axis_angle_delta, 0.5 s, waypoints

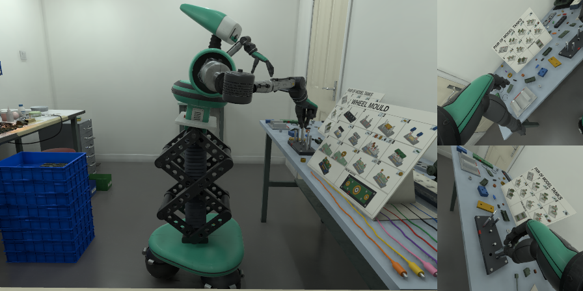R 451 -175 926, 8 6 -99, 70 71 10, 1, tips 16 40 124, 24 56 125, 7 55 125, -10 42 56, -22 41 51. L 337 350 1126, 1 0 -100, -97 26 -1, 96, tips 15 12 123, 21 -106 124, 4 -106 125, -13 -107 122, -28 -104 102. Base. Camera 65 -1418 1164, 1 97 -26, 100 -1 2

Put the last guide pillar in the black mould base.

right position: 0.1 0.0 -3.3; rotation: 0.70 0.29 -0.66 0.2; gripper: 0.0; thumb: 0.1 0.7 -0.2; index: -0.1 -0.4 -0.2; middle: -0.1 -0.5 -0.2; ring: 0.0 0.1 0.0; little: 0.1 -0.1 0.1
left position: 0.0 0.0 0.0
base: 0.0 0.0 0.0
